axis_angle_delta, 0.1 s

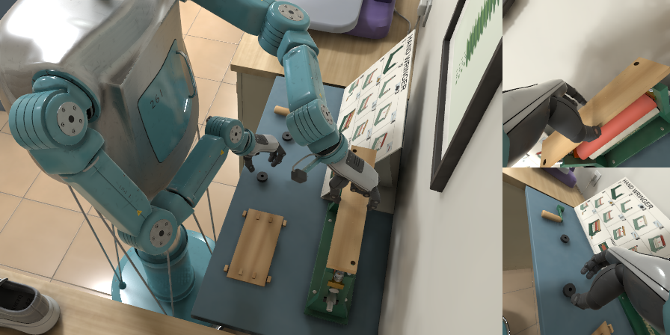R 301 104 68, 0 0 -100, 76 65 0, 43, tips 15 18 124, 24 76 125, 6 76 125. L 541 -79 263, 2 0 -100, -100 -3 -2, 31, tips 15 -18 124, 15 -83 125, 6 -45 63. Base. Camera 506 -688 1145, -17 57 -80, 96 29 0

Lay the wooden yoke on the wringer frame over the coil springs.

right position: 0.0 0.0 0.0; gripper: 4.3; thumb: 0.0 0.0 0.0; index: 0.0 0.0 0.0; middle: 0.0 -0.1 0.0
left position: 0.0 0.0 -0.5; gripper: 1.5; thumb: 0.2 -2.2 -0.5; index: 0.2 2.2 -0.3; middle: 0.0 0.0 0.0
